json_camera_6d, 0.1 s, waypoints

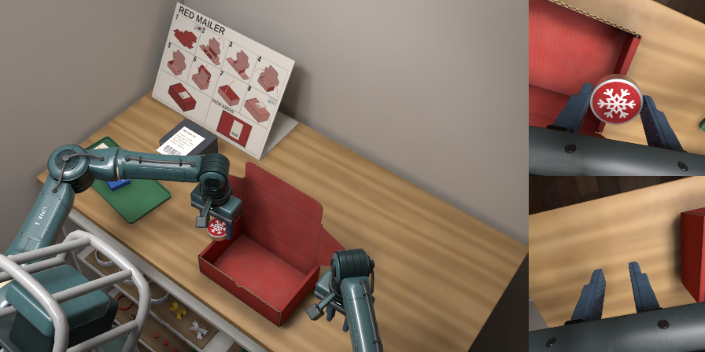R 156 302 1344, -2 65 76, -80 -46 38, 29. L -110 123 1523, -2 64 77, -86 -40 32, 56. Base. Camera 2141, 1 -64 -76
{"right": {"position": [0.156, 0.302, 1.344], "rotation": [-0.596, 0.604, -0.530, -0.803, -0.461, 0.378], "gripper": 0.029}, "left": {"position": [-0.110, 0.123, 1.523], "rotation": [-0.511, 0.653, -0.559, -0.860, -0.401, 0.317], "gripper": 0.056}, "base": [0.000, 0.000, 0.000]}

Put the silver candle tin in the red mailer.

{"right": {"position": [0.156, 0.302, 1.343], "rotation": [-0.597, 0.609, -0.522, -0.802, -0.463, 0.377], "gripper": 0.029}, "left": {"position": [-0.058, 0.167, 1.494], "rotation": [-0.575, 0.622, -0.532, -0.818, -0.448, 0.361], "gripper": 0.052}, "base": [0.000, 0.000, 0.001]}
